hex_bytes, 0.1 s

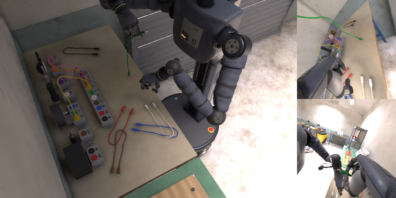R -31 814 914, 45 87 -18, 31 -35 -88, 1, tips 18 35 106, 19 56 108, 6 45 63, -11 43 56, -22 42 51. L 2 1082 807, -11 97 -22, 89 0 -46, 16, tips 17 -25 106, 17 -68 107, 7 -43 74, -10 -41 66, -21 -39 59. Base. Camera 1214, 0 82 57, 100 0 0

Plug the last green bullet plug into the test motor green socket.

73183582F800800800FFF8007EC80E801813813800800800800800800800800800800800800800800800D69800800800800800800800800800800800800800800800800800800
